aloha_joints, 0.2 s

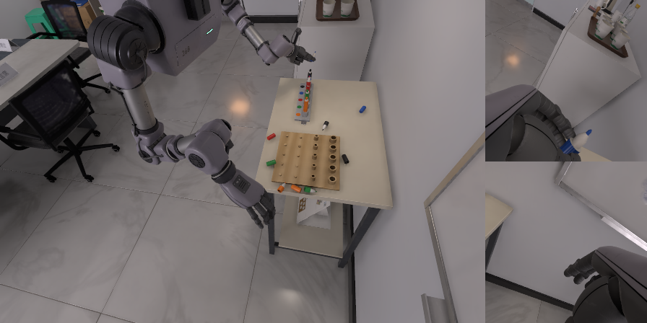R joints -11 4 136 2 -88 3, 379 -280 208, 0 0 -100, 100 0 0, 96, tips 15 -12 123, 26 105 124, 5 106 125, -16 106 122, -40 102 103. L joints -50 48 118 -20 -75 -157, 261 570 170, 78 37 -51, 59 -72 37, 14, tips 15 -32 124, 22 -61 125, 5 -61 126, -12 -43 56, -28 -40 51. Torso joints 519. Base. Camera 588 -587 849, -37 52 -77, 87 47 -10
[-0.865, 0.839, 2.066, -0.350, -1.314, -2.737, 0.15, 0.015, -0.032, 0.124, 0.022, -0.061, 0.125, 0.005, -0.061, 0.126, -0.012, -0.043, 0.056, -0.028, -0.040, 0.051, -0.194, 0.065, 2.380, 0.040, -1.541, 0.046, 1.00, 0.015, -0.012, 0.123, 0.026, 0.105, 0.124, 0.005, 0.106, 0.125, -0.016, 0.106, 0.122, -0.040, 0.102, 0.103, 0.519, 0.000, 0.000, 0.000]

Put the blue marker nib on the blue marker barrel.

[-0.856, 0.697, 1.868, -0.834, -1.133, -2.675, 0.00, 0.017, -0.047, 0.120, 0.021, -0.054, 0.123, 0.005, -0.052, 0.122, -0.012, -0.043, 0.056, -0.027, -0.039, 0.051, -0.193, 0.063, 2.379, 0.039, -1.540, 0.045, 1.00, 0.015, -0.012, 0.123, 0.026, 0.105, 0.124, 0.005, 0.106, 0.125, -0.016, 0.106, 0.122, -0.040, 0.102, 0.103, 0.519, 0.000, 0.000, 0.000]
